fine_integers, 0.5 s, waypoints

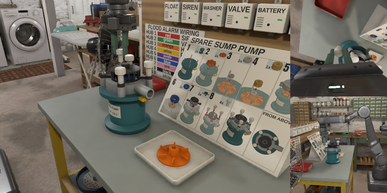R 582 -14 219, 0 0 -100, 47 -88 0, 28. Base. Camera 156 -691 396, 57 72 -41, 78 -62 -1
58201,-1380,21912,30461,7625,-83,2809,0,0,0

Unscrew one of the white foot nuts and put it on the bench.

62116,981,9503,30907,-5702,-2,0,-5,-6,-3
